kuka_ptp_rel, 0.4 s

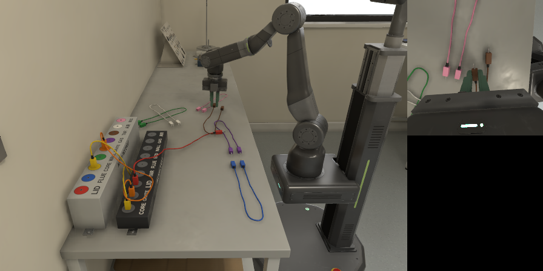R joints 29 25 87 0 68 70, 429 -275 39, 1 0 -100, -99 16 -1, 13. Torso joints 253. Base. Camera 494 1053 567, -1 -89 -46, -100 1 0

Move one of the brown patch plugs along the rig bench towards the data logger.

PTP_REL {A1 -5.57, A2 -2.59, A3 0.75, A4 -0.04, A5 1.66, A6 -10.63}
GRIP(0.0)
